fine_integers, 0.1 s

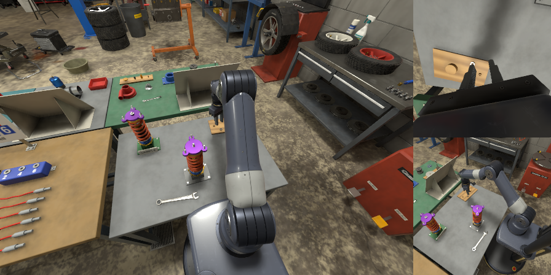R 611 -112 143, -12 -5 -99, -43 90 1, 32. Base. Head -16 52. Camera 14 133 802, 60 -17 -79, -27 -96 0
61077,-11179,14340,6623,-29449,312,3173,0,0,0,-2719,9023

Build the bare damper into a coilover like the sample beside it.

63508,-13219,10670,10686,-29095,296,3173,-3,1,2,-2726,9018
